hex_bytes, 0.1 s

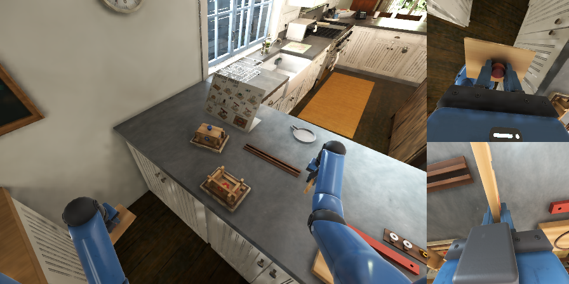R 473 739 474, 1 100 1, 77 0 -64, 16. L -378 685 249, -11 97 20, 51 -11 85, 29. Base. Head 0 45. Camera 829, 0 71 71, 100 0 0

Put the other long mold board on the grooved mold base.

7CC75B76C7FA7FD753FFF800800800800800800FFF800800800800800
